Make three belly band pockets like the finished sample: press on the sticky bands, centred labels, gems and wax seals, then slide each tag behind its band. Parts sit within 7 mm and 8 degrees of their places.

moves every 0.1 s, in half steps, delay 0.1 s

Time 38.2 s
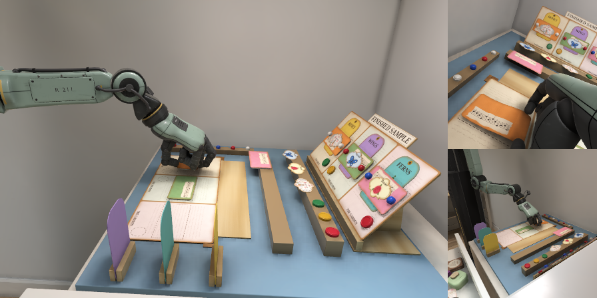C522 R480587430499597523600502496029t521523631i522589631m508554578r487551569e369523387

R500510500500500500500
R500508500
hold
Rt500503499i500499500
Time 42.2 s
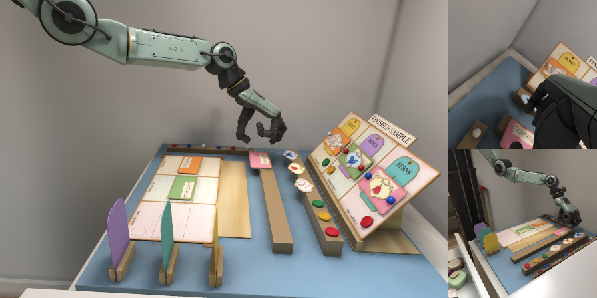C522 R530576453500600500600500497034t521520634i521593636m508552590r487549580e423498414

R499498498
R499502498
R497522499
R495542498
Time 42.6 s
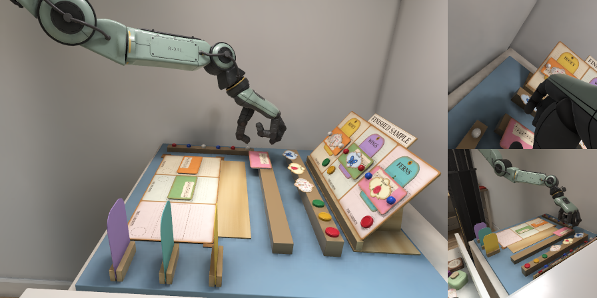C522 R530576453501600500600499496034t521520634i521593636m508552590r487549580e423498414

R497538499
R499524498
R500512500
hold
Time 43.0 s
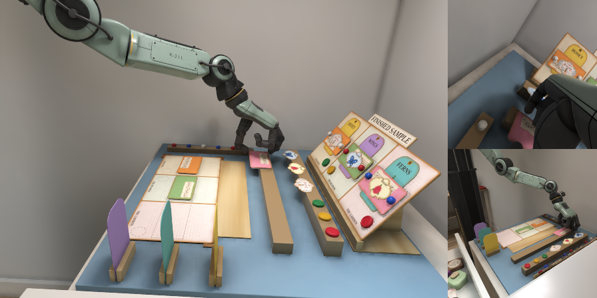C522 R529583452501600500600499496034t521520634i521593636m508552590r487549580e425496415

hold
hold
R500508500t501503495i501497495
R499514498t500502500i500498500m500500499r500500499
Rt500504499i501496499m500500496r500500496
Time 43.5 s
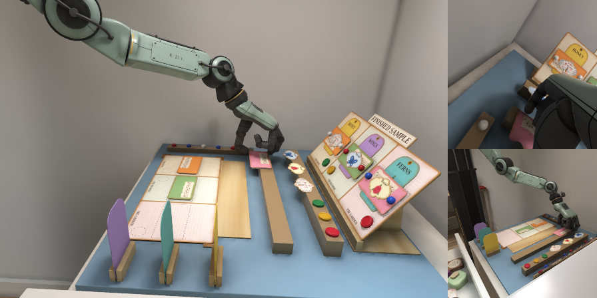C522 R529584452501600500600499496033t521520633i521592634m508552590r487549580e426496415

Ri500497501
Rt500503498i500497499m500500496r500500496
Rm500500496r500500497
Rm500500496r500500497
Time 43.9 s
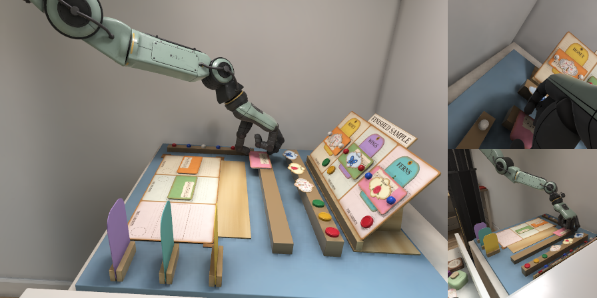C522 R529584452501600500600499497029t521523632i521590633m508552586r487549576e426495415

R497506499m500500496r500500497
Rm500500496r500501497
Rr500501497
Ri501497499m500501498
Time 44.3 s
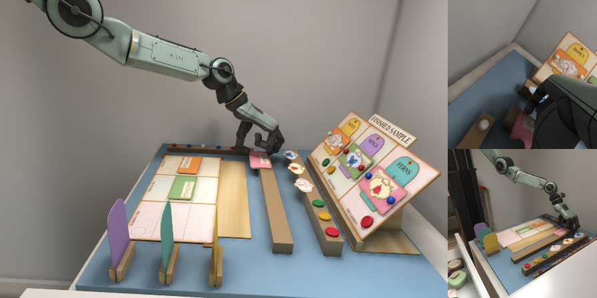C522 R529585452501600500600499496029t521523631i521590633m508553580r487549572e426495415

R497502503r500501498
R497496508
R498492510t501502499i500497499m500500499
R500484513
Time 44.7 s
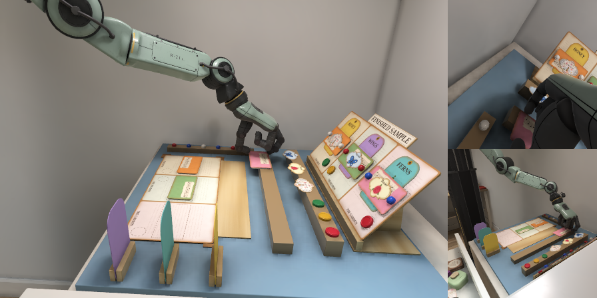C522 R529584453501600500600499496029t521524631i522590633m508554578r487550569e426495416

R500464509
R497444503
R493430499
R489422496
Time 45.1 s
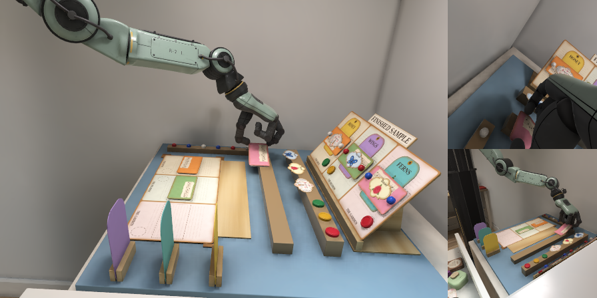C522 R529577455501600500600499496029t522523631i522589632m508553578r487550569e423498415

R481430482
R471444461
R463462440
R459482420
